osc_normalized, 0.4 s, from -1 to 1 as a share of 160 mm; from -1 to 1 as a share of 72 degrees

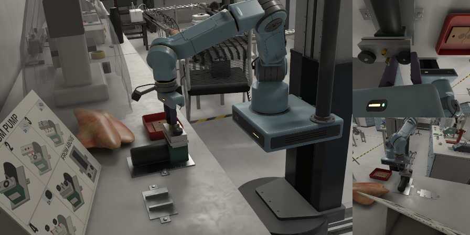R 540 264 120, 0 1 -100, 20 -98 -1, 28. Camera 754 1292 570, -21 -89 -40, -96 26 -8

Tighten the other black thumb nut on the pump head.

[-0.053, 0.007, 0.005, -0.001, 0.007, -0.497, 1.00]
